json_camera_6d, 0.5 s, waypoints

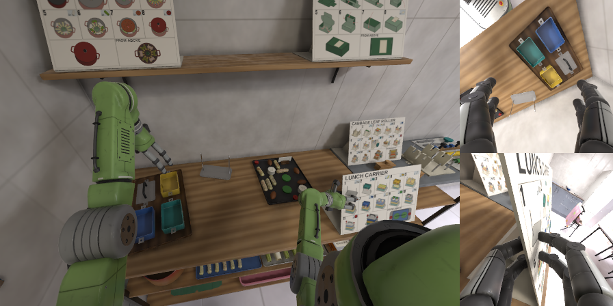R 554 216 795, 91 11 40, 37 20 -91, 0, tips 18 -4 145, 18 9 145, -18 9 145, -18 -4 145. L -291 27 620, -3 64 77, -92 -31 23, 126, tips 18 74 147, 18 -74 147, -18 -74 147, -18 74 147. Base. Camera 1686, 0 -76 -65
{"right": {"position": [0.554, 0.216, 0.795], "rotation": [0.180, -0.973, -0.141, 0.373, 0.201, -0.906], "gripper": 0.000, "thumb": [0.018, -0.004, 0.145], "index": [0.018, 0.009, 0.145], "middle": [-0.018, 0.009, 0.145], "ring": [-0.018, -0.004, 0.145]}, "left": {"position": [-0.291, 0.027, 0.620], "rotation": [-0.380, 0.703, -0.602, -0.925, -0.306, 0.226], "gripper": 0.126, "thumb": [0.018, 0.074, 0.147], "index": [0.018, -0.074, 0.147], "middle": [-0.018, -0.074, 0.147], "ring": [-0.018, 0.074, 0.147]}, "base": [0.000, 0.000, 0.000]}

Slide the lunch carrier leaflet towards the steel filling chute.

{"right": {"position": [0.571, 0.216, 0.798], "rotation": [0.182, -0.973, -0.142, 0.377, 0.203, -0.904], "gripper": 0.000, "thumb": [0.018, -0.004, 0.145], "index": [0.018, 0.009, 0.145], "middle": [-0.018, 0.009, 0.145], "ring": [-0.018, -0.004, 0.145]}, "left": {"position": [-0.291, 0.026, 0.620], "rotation": [-0.379, 0.702, -0.602, -0.925, -0.305, 0.227], "gripper": 0.126, "thumb": [0.018, 0.074, 0.147], "index": [0.018, -0.074, 0.147], "middle": [-0.018, -0.074, 0.147], "ring": [-0.018, 0.074, 0.147]}, "base": [0.000, 0.000, 0.000]}
